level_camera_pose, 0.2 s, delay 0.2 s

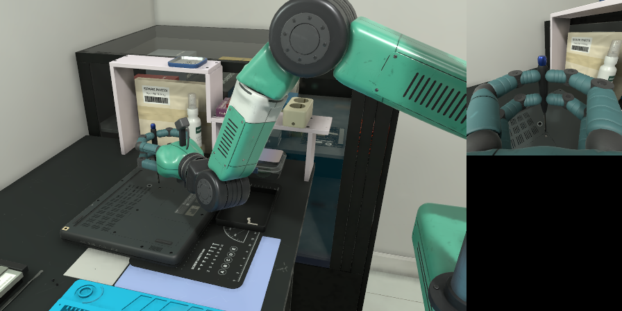R -173 358 807, -61 0 79, 79 1 61, 5, tips 18 -11 130, 18 9 130, -18 10 129, -18 -11 130. Camera 1280, 0 44 90, 100 0 0
R457590452439500579579501561005t500500500i500500500m500500500r500500500

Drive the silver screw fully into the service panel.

R456590451408500539539500592000t500510494i501480484m501480485r501520487
